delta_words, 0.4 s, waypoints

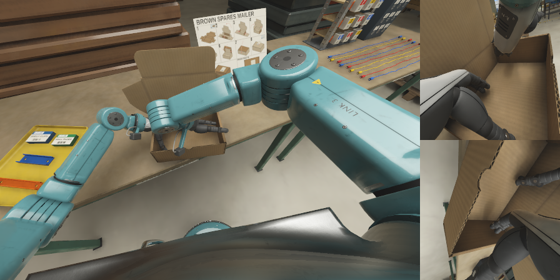R 30 399 325, 93 34 12, -32 65 69, 96, tips 16 -12 123, 22 106 124, 4 106 125. L -147 472 327, 36 91 -19, -57 6 -82, 96, tips 18 10 123, 21 -106 124, 4 -107 125. Base. Head -10 56. Camera 1309, 0 83 56, 100 0 0

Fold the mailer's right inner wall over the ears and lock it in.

R left 8 down 10 away 21 cw 13 tipleft 8t501500500i500500500m500500500 L left 8 up 11 near 2 tipaway 2 ccw 6 tipleft 7 close 1t493500500i500500501m499505502 B500500500
